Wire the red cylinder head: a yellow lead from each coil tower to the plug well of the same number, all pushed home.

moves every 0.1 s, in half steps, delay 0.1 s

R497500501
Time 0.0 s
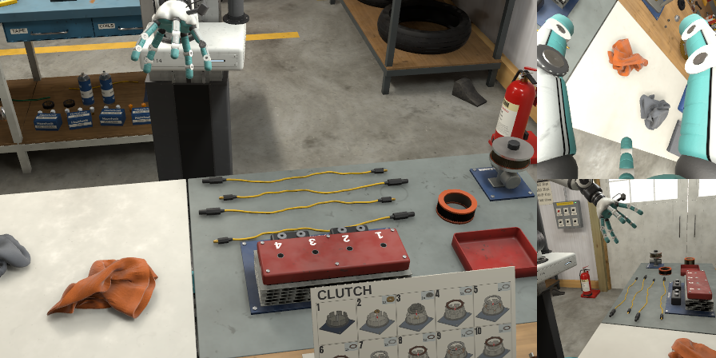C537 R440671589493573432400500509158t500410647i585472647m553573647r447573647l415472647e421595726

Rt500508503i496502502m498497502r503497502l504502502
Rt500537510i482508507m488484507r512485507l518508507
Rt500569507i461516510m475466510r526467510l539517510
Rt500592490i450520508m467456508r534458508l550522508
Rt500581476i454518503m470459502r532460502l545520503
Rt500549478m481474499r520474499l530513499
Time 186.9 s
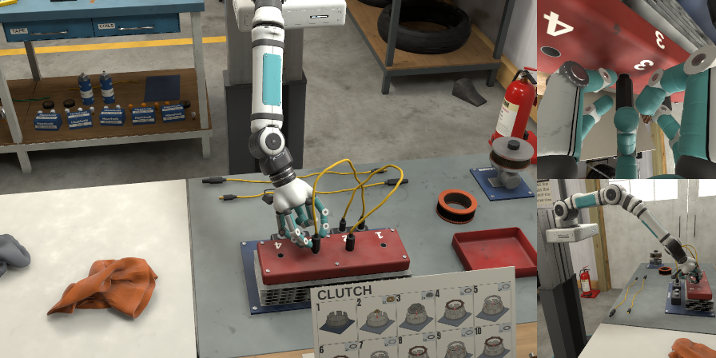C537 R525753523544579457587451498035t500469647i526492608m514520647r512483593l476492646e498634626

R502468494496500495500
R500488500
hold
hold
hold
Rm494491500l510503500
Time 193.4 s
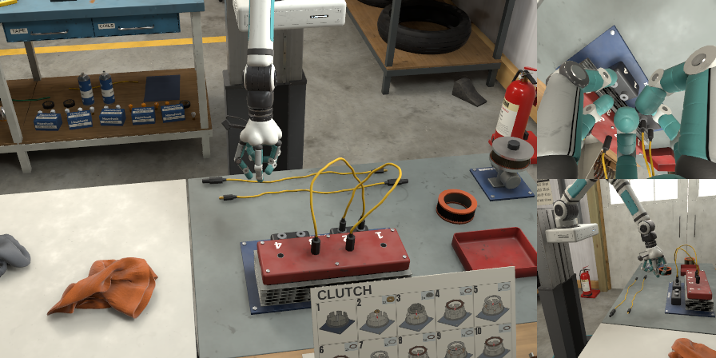C537 R494739570499598479598506521035t500469647i526492608m515519646r512483593l477492647e496595642

R483516551511488531500
R483524551510486533500
R482530556510484535500
R483540558512484539500
R480554563513482545500
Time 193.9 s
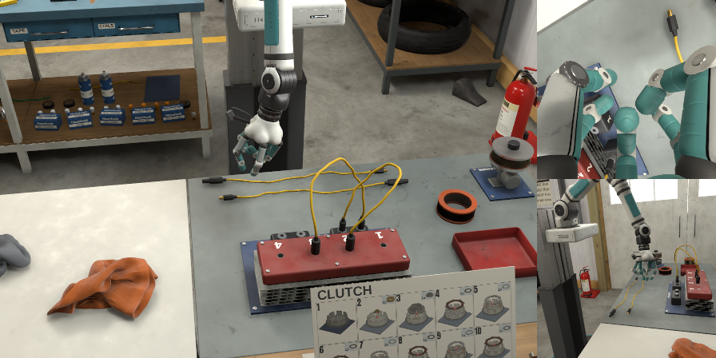C537 R488745585471595487588532536035t500469647i526492608m515519646r512483593l477492647e502595642

R479570565514478548500
R479584565515478550500
R479592561515478550500
R478594551514480548500
R478584536512482539500
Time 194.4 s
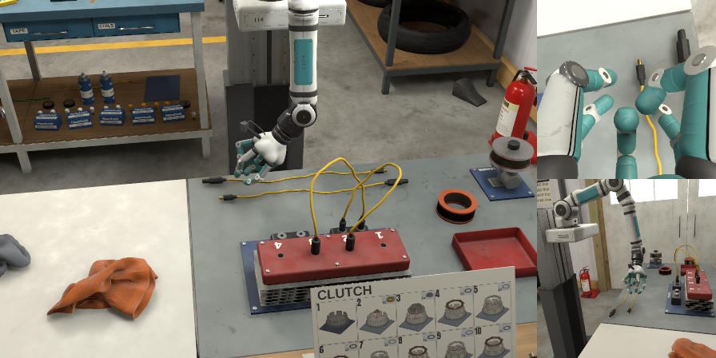C537 R482767602434575490557559557035t500469647i526492608m515519646r512483593l477492647e516617632

R480566523509486530500
R485540512506492521500
R491516506502496508500
hold
hold
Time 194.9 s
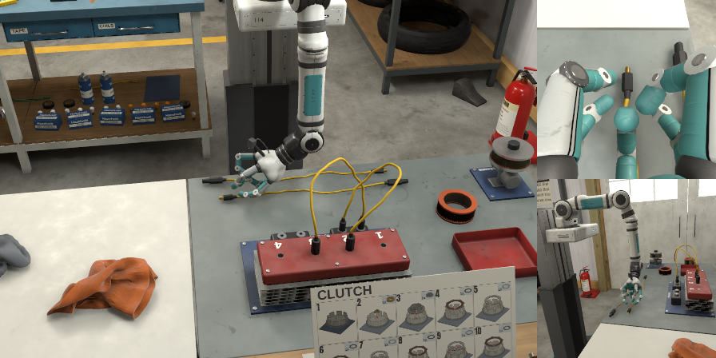C537 R478779606421560487539565565035t500469647i526492608m515519646r512483593l477492647e523640628

hold
hold
R499500502
R498500499
R498500499
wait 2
R484508502501500496500
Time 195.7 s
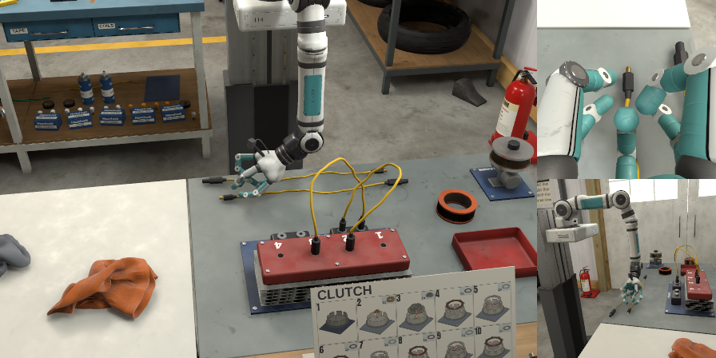C537 R478779605421561487539565565035t500469647i526492608m515519646r512483593l477492647e523640628

R473518501501502491500
R467522500501502491500
R469522499501500496500
R477520499
R486514500
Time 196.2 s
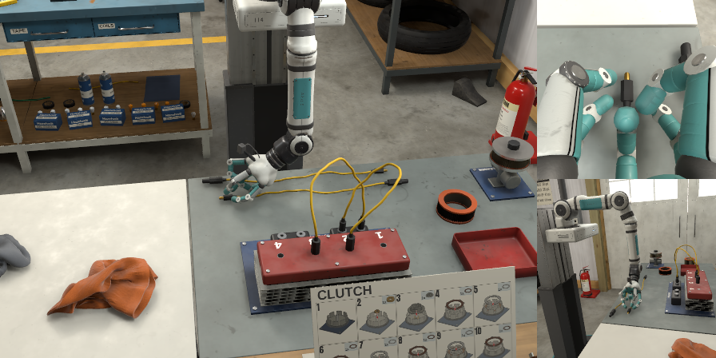C537 R472784605424564489543562566035t500469647i526492608m515519646r512483593l477492647e516643626

R490506501
hold
hold
hold
Rm493492500l510504500
hold
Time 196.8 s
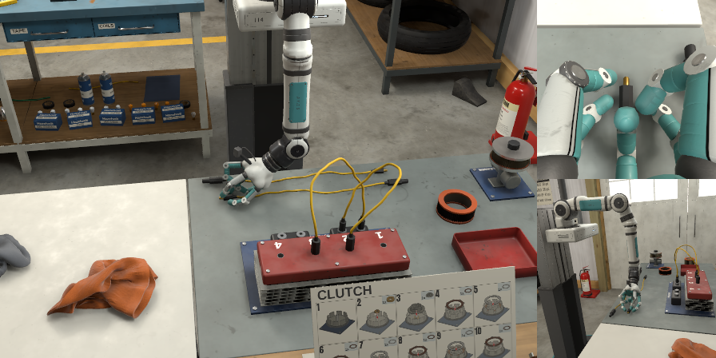C537 R470786605424564488543562566035t500469647i526492608m515519646r512483593l477492647e515645626

Rm493492500l510504500
Rm494491499l510503499
Rm494491499l510503499
Rm493492499l510504498
Rm492492498l510506498
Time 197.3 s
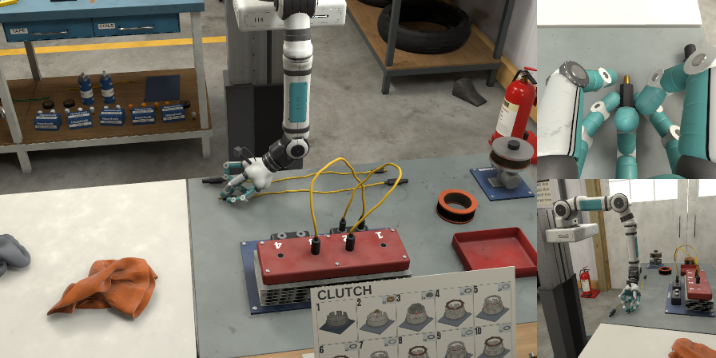C537 R470786605424564488543562566029t500469647i526492608m510511649r512483593l486494649e515645626

Rm489491496l513508495
Rm489491494
Rm489491494
hold
hold
